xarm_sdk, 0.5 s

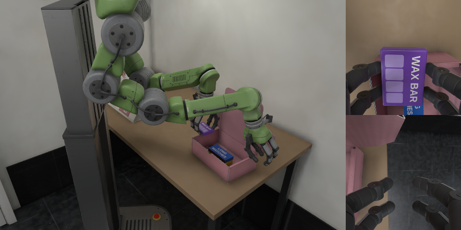R 549 -201 922, 35 -4 -94, 57 -79 24, 24, tips 18 -20 147, 18 20 146, -18 20 147, -18 -20 147. L 374 57 899, 0 1 -100, 91 42 1, 51, tips 18 33 147, 18 -34 147, -18 -34 146, -18 33 146. Base. Camera 170 -972 1541, 5 87 -49, 100 -6 0
right.set_servo_cartesian([549.4, -200.8, 922.5, 165.5, -14.5, 39.4])
right.set_gripper_position(161)
right.move_thumb(18.2, -20.2, 146.6)
right.move_index(18.4, 19.7, 146.4)
right.move_middle(-18.4, 20.0, 146.8)
right.move_ring(-18.4, -19.9, 146.8)
left.set_servo_cartesian([374.3, 56.5, 898.7, 179.6, -0.5, 114.7])
left.set_gripper_position(345)
left.move_thumb(18.3, 33.2, 146.6)
left.move_index(18.4, -34.0, 146.6)
left.move_middle(-18.4, -33.8, 146.4)
left.move_ring(-18.4, 33.3, 146.4)
base.move(0.0, 0.0, 0.0)

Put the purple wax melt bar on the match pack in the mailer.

right.set_servo_cartesian([549.1, -201.4, 922.5, 165.5, -14.6, 39.5])
right.set_gripper_position(160)
right.move_thumb(18.2, -20.3, 147.2)
right.move_index(18.4, 19.9, 147.2)
right.move_middle(-18.4, 20.2, 146.9)
right.move_ring(-18.4, -20.2, 146.9)
left.set_servo_cartesian([434.7, -17.3, 867.1, 179.7, 0.0, 118.8])
left.set_gripper_position(244)
left.move_thumb(18.3, 24.7, 144.7)
left.move_index(18.4, -20.1, 144.0)
left.move_middle(-18.4, -19.9, 143.7)
left.move_ring(-18.4, 20.0, 143.7)
